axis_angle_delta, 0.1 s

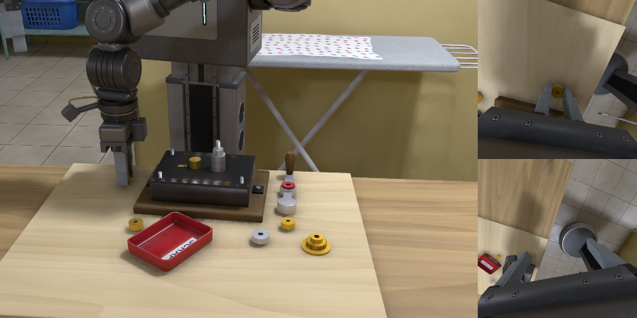R 457 -192 1138, 1 1 -100, -73 -68 -1, 110. L 510 34 905, 0 0 -100, -98 -20 0, 23. Base. Camera 1326 458 1390, -87 -22 -45, -25 97 1

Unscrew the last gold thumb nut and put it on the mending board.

right position: 0.0 0.0 0.0
left position: 0.0 0.0 -0.2; rotation: 0.15 -0.03 0.99 0.1; gripper: 0.0
base: 0.0 0.0 0.0
